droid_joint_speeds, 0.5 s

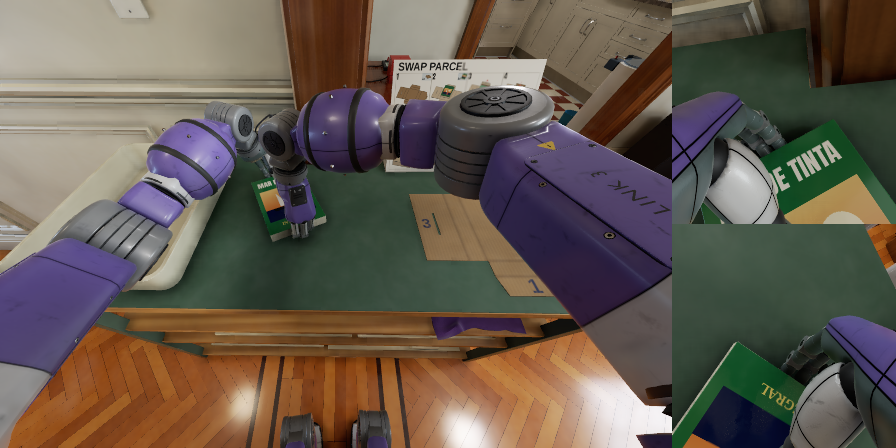R joints 114 2 -103 66 -83 76 41, 548 73 44, 49 26 -83, -79 -28 -55, 81, tips 15 -1 124, 21 95 126, 4 95 125, -13 96 121. L joints 88 19 -45 56 44 -74 46, 677 136 38, -20 -34 -92, -91 -28 31, 82, tips 15 2 125, 21 -95 125, 4 -96 125, -12 -96 122. Torso joints 402. Base. Camera 171 -4 474, 61 -3 -79, -5 -100 0

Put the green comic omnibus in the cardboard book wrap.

[0.08, -0.02, 0.05, -0.05, 0.05, 0.08, -0.04, 0.25, 0.000, 0.000, 0.000, 0.000, 0.000, 0.000, 0.000, -0.005, 0.001, 0.000, 0.000, 0.000, 0.04, 0.08, -0.05, 0.21, 0.06, -0.13, 0.12, 0.24, 0.000, 0.000, 0.000, 0.000, 0.006, 0.001, 0.000, 0.005, 0.001, 0.000, 0.000, 0.000, -0.001, 0.000, 0.000, 0.000]
